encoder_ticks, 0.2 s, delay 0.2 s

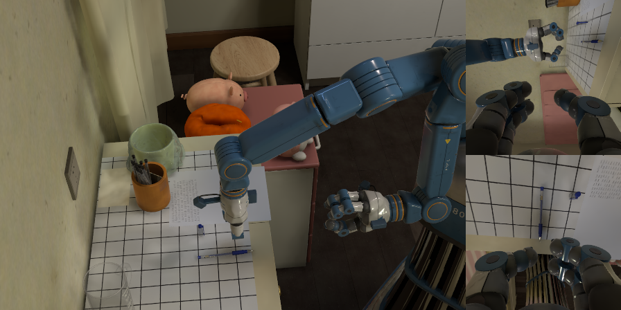R joints -3 67 -56 62 33 60 93, 565 -404 125, -3 -4 -100, -67 -74 5, 14, tips 0 -19 108, 15 17 109, -15 17 109. L joints -64 83 -27 117 13 -87 16, 448 -212 182, 77 -64 0, 0 0 -100, 28, tips 0 26 116, 15 -25 118, -15 -25 118. Torso joints 185. Camera 1230 221 1248, -52 -48 -70, -66 75 -3
2016,2807,1410,2756,2426,2735,3109,14,0,-19,108,15,17,109,-15,17,109,1324,2990,1736,3374,2193,1059,2228,28,0,26,116,15,-25,118,-15,-25,118,185

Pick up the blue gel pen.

2014,2809,1405,2756,2430,2737,3107,14,0,-19,108,15,17,109,-15,17,109,1325,2987,1737,3377,2191,1059,2226,28,0,26,116,15,-25,118,-15,-25,118,142
